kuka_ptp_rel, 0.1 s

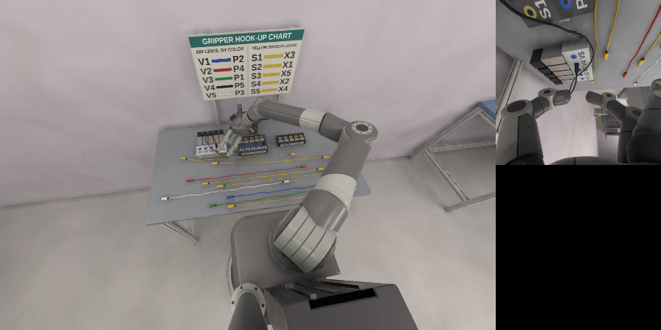R joints 51 90 79 100 128 -52 66, 659 168 1006, 15 64 -75, -96 27 3, 25, tips 0 -25 158, 30 124 157, 0 23 161, -30 125 156. Torso joints 909. Base. Camera 7 146 1763, 51 -8 -86, -15 -99 0

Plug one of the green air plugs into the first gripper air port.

PTP_REL {A1 1.44, A2 -2.13, A3 -0.04, A4 1.61, A5 0.73, A6 -2.14, A7 1.00}
GRIP(24.9)
